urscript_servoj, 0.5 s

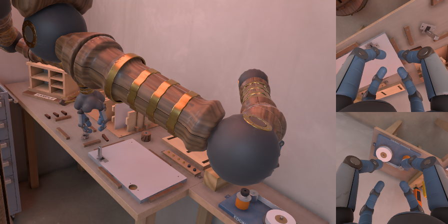R joints 82 78 -98 118 60 -80 -29, 620 -485 293, 28 -12 -95, 37 93 -1, 65, tips 0 -43 179, 43 0 179, 0 43 179, -43 0 179. L joints 72 64 -124 137 36 -88 3, 445 232 153, 22 5 -97, -32 95 -2, 46, tips 0 32 179, 32 0 179, 0 -33 179, -33 0 179. Torso joints 551. Base. Camera -194 -890 822, 63 66 -41, 75 -66 10
servoj([1.4247, 1.3672, -1.7081, 2.0592, 1.0455, -1.3956, -0.5107]) # right
rq_move(170) # right
set_thumb([0.000, -0.043, 0.179]) # right
set_index([0.043, 0.000, 0.179]) # right
set_middle([0.000, 0.043, 0.179]) # right
set_ring([-0.043, 0.000, 0.179]) # right
servoj([1.2601, 1.1227, -2.1572, 2.3971, 0.6225, -1.5355, 0.0452]) # left
rq_move(195) # left
set_thumb([0.000, 0.032, 0.179]) # left
set_index([0.032, 0.000, 0.179]) # left
set_middle([0.000, -0.033, 0.179]) # left
set_ring([-0.033, 0.000, 0.179]) # left
set_torso([0.551])
set_base([0.000, 0.000, 0.0000])

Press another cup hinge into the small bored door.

servoj([1.4223, 1.3671, -1.7086, 2.0568, 1.0449, -1.3962, -0.5101]) # right
rq_move(169) # right
set_thumb([0.000, -0.042, 0.179]) # right
servoj([1.5576, 1.1273, -2.1412, 2.3201, 0.6212, -1.4072, 0.1642]) # left
set_thumb([0.000, 0.033, 0.179]) # left
set_index([0.033, 0.000, 0.179]) # left
set_base([0.000, 0.000, -0.0001])
